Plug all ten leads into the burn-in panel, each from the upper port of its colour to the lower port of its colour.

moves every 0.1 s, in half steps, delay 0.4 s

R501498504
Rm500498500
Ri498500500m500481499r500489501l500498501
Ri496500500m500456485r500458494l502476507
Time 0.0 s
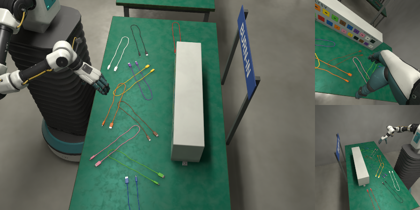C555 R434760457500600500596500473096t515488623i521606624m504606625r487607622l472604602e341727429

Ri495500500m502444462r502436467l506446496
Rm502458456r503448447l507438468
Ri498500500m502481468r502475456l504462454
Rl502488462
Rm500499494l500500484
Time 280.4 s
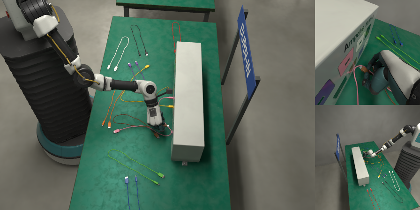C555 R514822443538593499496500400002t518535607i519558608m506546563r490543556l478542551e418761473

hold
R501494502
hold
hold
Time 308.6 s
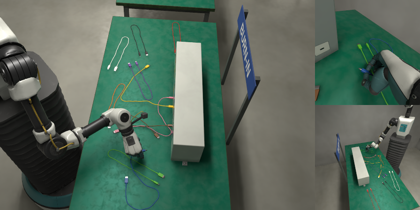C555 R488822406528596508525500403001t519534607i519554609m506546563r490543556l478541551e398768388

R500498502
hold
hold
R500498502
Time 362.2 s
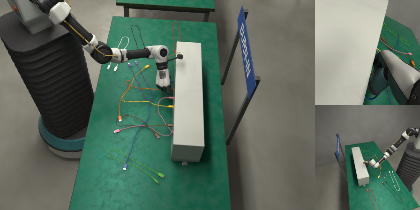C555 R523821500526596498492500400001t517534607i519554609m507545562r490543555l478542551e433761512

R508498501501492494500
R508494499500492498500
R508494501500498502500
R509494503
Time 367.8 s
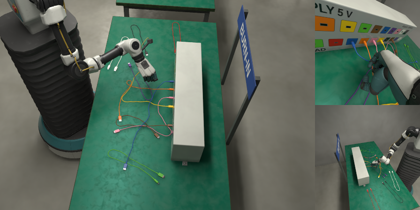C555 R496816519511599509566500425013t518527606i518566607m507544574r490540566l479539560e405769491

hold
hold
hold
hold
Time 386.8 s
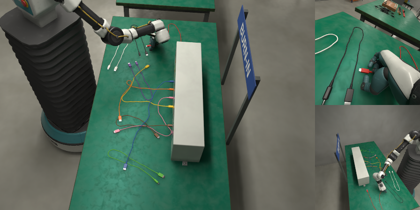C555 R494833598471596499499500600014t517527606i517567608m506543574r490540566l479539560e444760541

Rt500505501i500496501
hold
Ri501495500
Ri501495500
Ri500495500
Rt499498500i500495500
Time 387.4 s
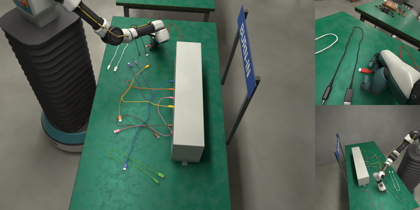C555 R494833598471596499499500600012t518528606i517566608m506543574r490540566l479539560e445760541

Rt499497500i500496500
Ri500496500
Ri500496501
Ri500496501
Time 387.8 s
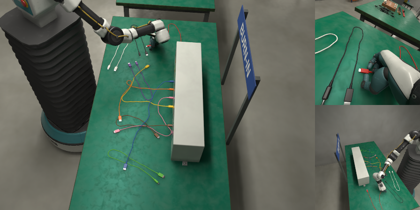C555 R494833598471596499499500600006t518530606i518560607m506543574r490540566l479539560e445760541

Ri500496501
Ri500496501
Rt499503500i500498499
Rt500511497i502492495m500500498r500500498l500500498
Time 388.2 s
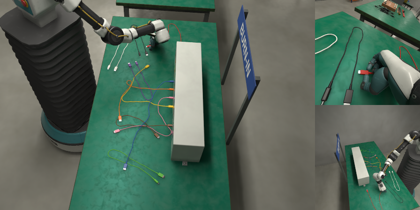C555 R494833598471596499499500600007t518528605i519557607m506543574r490540566l479539560e444760541

Rt501518492i503486489m500500497r500500497l500500497
Rt501519491i504483488m500500497l501500497
R494496500t500519490i503480487m500500497r500500497l501501497
R494482500m500500497r500500497
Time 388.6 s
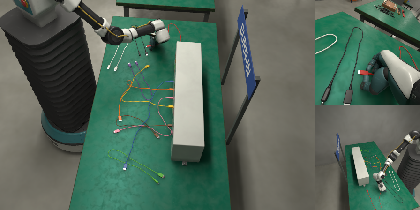C555 R494833598471596499499500600005t518529606i519554607m506543574r490540566l479539560e445760541

R496468496500504500500i505479485m500500497l500500498
R501458490500512500500t501516489i505480484m500500497r500500497l500500498
R503462482500524500500t500512492i503484488m500500497l500500498
R504474474500534500500t500507495i503488492m500500497r500501497l500501498
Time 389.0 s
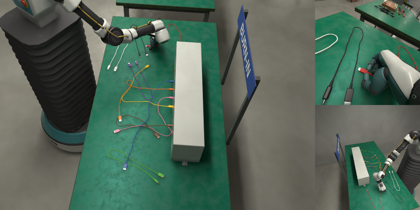C555 R494833598471596499499500600002t519533607i519555609m506543570r490540562l479540556e444760541

R504486470502538500500i503487491m500500497r500501497l500501498
R504494468500540500500i503488492
R506496468500542500500m500501498r499501499l500501499
R506496468500542500500r499501499l500501499
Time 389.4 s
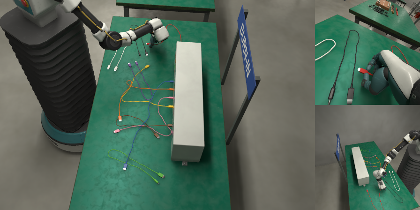C555 R495826596471596502510501599002t519533607i519555609m506543566r490540559l479540553e443760532

R506496468500542500500
R506496468500542500500
R504496470500542500500
R506496470500542498500
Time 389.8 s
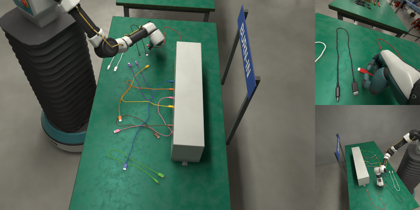C555 R496825589473596511538500592002t519533607i518555609m506544563r490541557l478541551e439759517

R506496470498540498500
R506496470498540500500
R504496470500542500500t499506495i503488491m500501500r500501500
R504496470500542500500t499508495i503487491
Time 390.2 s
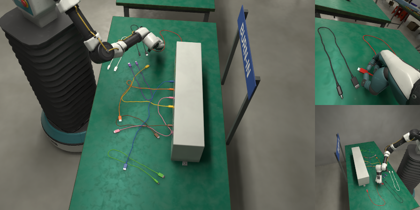C555 R498825584476596518560500580002t519533607i518555609m506544563r490542556l478542551e435757506

R504498470500542500500
R506496472500542500500t499507495
R506496472500542500500
R506496472500542500500t499506495
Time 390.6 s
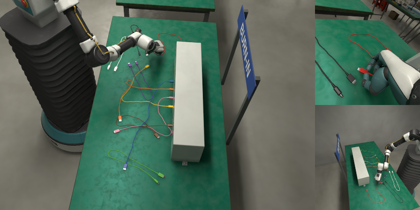C555 R499824578483596523580500559002t519533607i518555609m506544563r490542556l478542551e430756500

R503498478500534500500
R503498488
hold
hold
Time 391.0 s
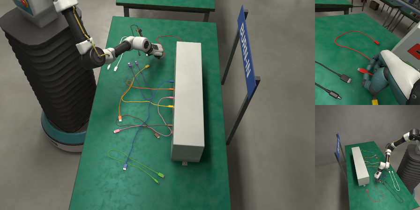C555 R501824572490596528594500534003t519533607i518555609m506545563r490543556l478542551e426756496

hold
hold
hold
R500498504
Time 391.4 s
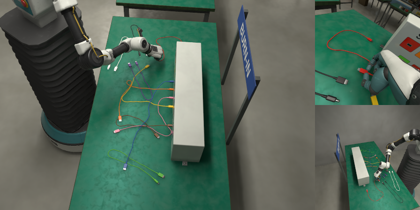C555 R502824569494596529598500519003t519533607i518555609m506545563r490543556l478542551e424756496

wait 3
R501496490498516500500
R503496478498534500500
R504496472500542500500
R506496472500542500500
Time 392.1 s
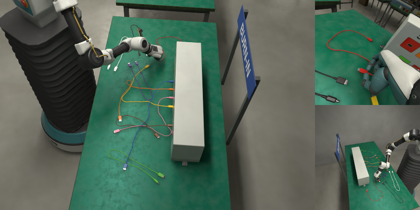C555 R502824569494596529598500520003t519533607i518555609m506545563r490543556l478542551e424757496

R506496472500542500500
R506496472498542498500
R506496472498540498500
R506496472498540500500
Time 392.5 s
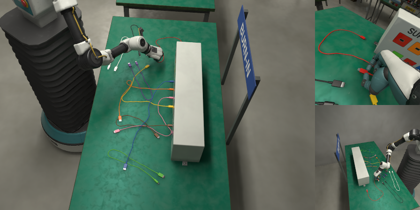C555 R503824565499596529600500501003t519533607i518555609m506545563r490543556l478542551e422757496

R506496472500542500500
R506494474500542500500
R506496474500542500500
R506496474498540500500t498506496
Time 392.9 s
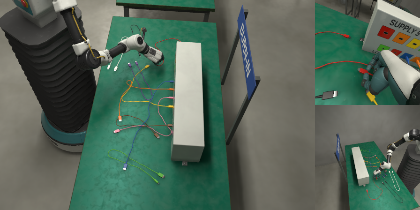C555 R504823560507596528597500476003t519533607i518555609m506545563r490543556l478542551e420759497

R506496474498540500500
R506496474498540500500
R506496472500542500500
R506496474500542500500
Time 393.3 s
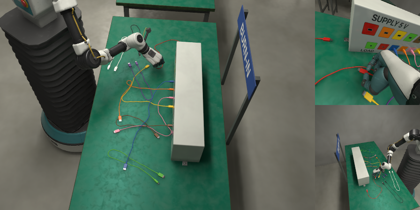C555 R506823553516596525584500446003t519533607i518555609m506545563r490543556l478542551e420761500

R506494474498542500500
R506494474498540502500
R506496474500540502500
R508496474500540500500
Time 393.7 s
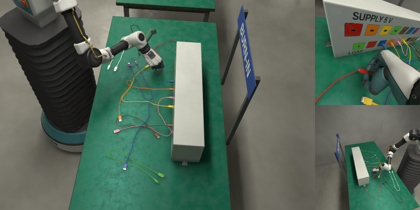C555 R508823547522596519565500424003t518533607i518555609m506545563r490543556l478542551e421763504

R508496474498542500500
R506494474498542500500
R506494474500540500500
R508494474500538500500
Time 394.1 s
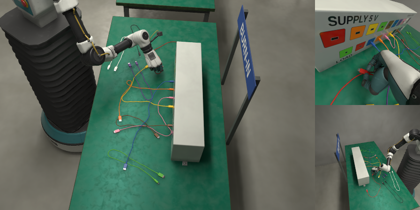C555 R509822542526596513544500410003t518533607i518555609m506545563r490543556l478542551e424764508

R505494480500532500500
R503496486498524500500
R501496492498514500500
hold
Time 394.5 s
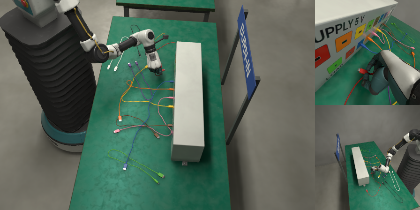C555 R511822535529596504513500401003t518533607i518555609m506545563r490543556l478542551e428764513

hold
hold
R512498501502504496500
R526498498503508490500
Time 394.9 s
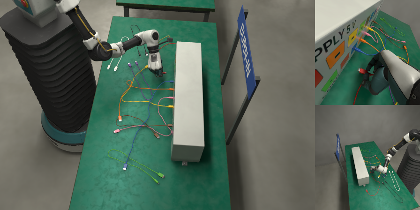C555 R512822531529596498495500400003t518533607i518555609m506545563r490543556l478542551e432763516

R534498496503510488500
R534498496503510486500
R532498498503510488500
R526498498501508490500
R518498499500506494500
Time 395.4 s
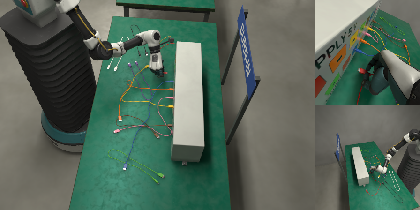C555 R514822531531595499493501400003t518533607i518555609m506545563r490543556l478542551e433763517

R512496501
hold
hold
Rt498508495i503485489
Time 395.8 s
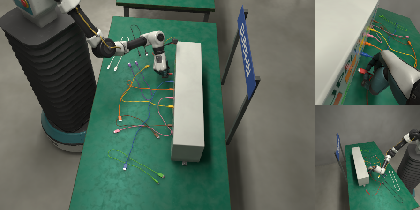C555 R522822530539592497485504401003t518533607i518555609m506545563r490543556l478542551e436762521

Rt498507495i503486489r500501499
hold
Rt499508494i503485488
Rt499511493i503483487
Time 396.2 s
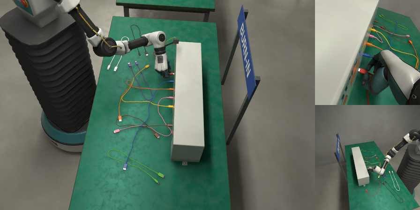C555 R523822530540592497484504401003t518533607i518555609m506545563r490543556l478542551e437762522

R502496502t500512492i504482486
Rt499507495i503486489m500500499
hold
Rt500509494i504484488
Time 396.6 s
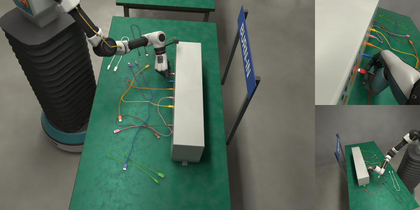C555 R523822530540592497484504401002t517533607i519555609m506545563r490543556l478542551e437762522

Rt500512493i504482486
Rt501514491i505480484m500500501
R502496502500500502500t501517489i505478481
R502494502501500510500
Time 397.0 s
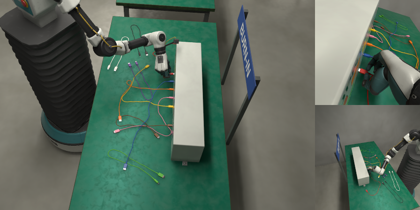C555 R524822530540592497484504401003t517533607i519555609m506545562r490543555l478542551e437762522

R502490502501500518500
R502488502501500522500
R504490502503500520500
R504490502511498515500
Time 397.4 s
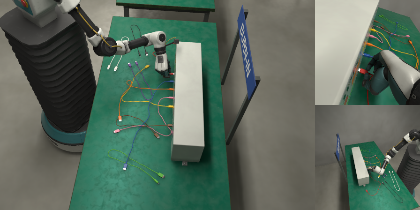C555 R524822530539592497484504401002t517533607i519555609m506545563r490543555l478542551e437762522

R504492500509498509500
R502494500492500505500
R502494502482500503500
R504496502496498502500
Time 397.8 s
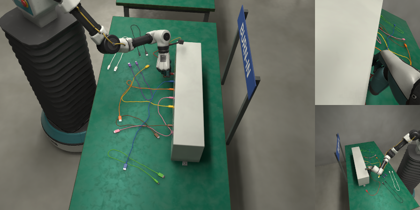C555 R523821530526597499483503401002t517533607i519555609m506545563r490543555l478542551e441760525

R504496500512498499500
R504496500508498499500
R502496502498500500500
hold
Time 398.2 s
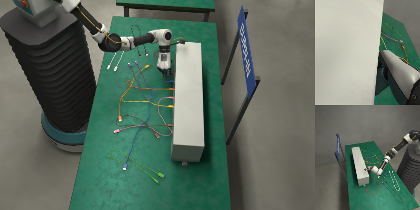C555 R523820530522597496484500401002t517533607i519555609m506545563r490543555l478542551e443760528

R502496502498500500500
R502496502
hold
hold
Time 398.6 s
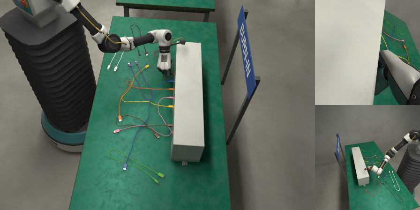C555 R524821530522598500484503401002t517533607i519555609m506545563r490543555l478542551e443759526

R504496502498500502500
R504494502494500504500
R504494502496500502500
R504496502502500498500
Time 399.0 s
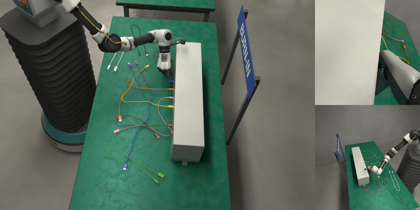C555 R524820530522598499484502401002t517533607i519555609m506545563r490543555l478542551e443759526

R504496502504498496500
hold
R504496502502500498500t502517489i505478482
hold
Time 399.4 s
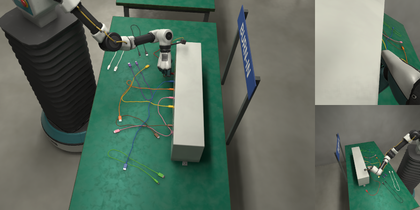C555 R524820530520598496484500401002t517533607i519555609m506545563r490543555l478542551e443759528

hold
R502496502
R500496502t502513492i504483487
Rt500505497i501493496
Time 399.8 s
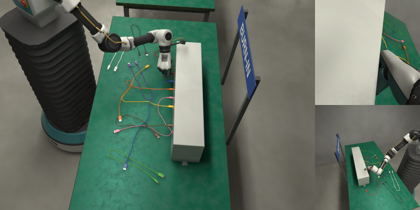C555 R524820530522598499484502401002t517533607i519555609m506545563r490543555l478542551e443759527

Rt500499500i500501500
Rt500496501i500503500
Rt500494501i500505500
Rt500494500i499510499m500499505r500498504l500499504
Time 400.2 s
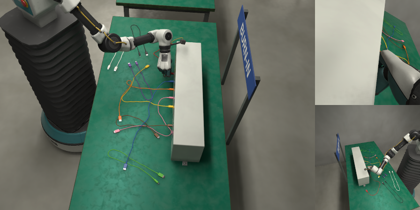C555 R524820530522598499484502401002t517533607i519555609m506545563r490543555l478542551e443759526

Rt500500499i499507499m500500506l500499503
Ri499504499m500500506r500498507l501498506
R496498500498498498500t501503499i500500499m500500506l500500503
R492502501498494494500m500499505r500500503l500500503
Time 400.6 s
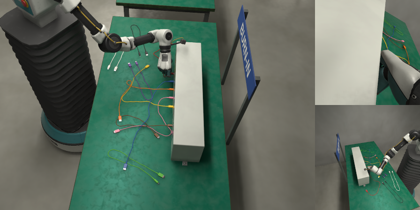C555 R524820530522598499484502401007t517530608i518558609m506545563r490543555l478542551e443759526

R486506501497488490500m500499504r500500502l500500502
R486506503495486488500r500500502
R486504501497488488500r500500502
R492500501499492492500r500500502l501500501
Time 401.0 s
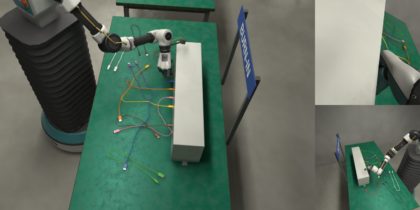C555 R524821530523597498485502401010t517530607i518565608m506544571r490541563l478540556e443759526

hold
Rr500499501
Rl500499501
R498498502
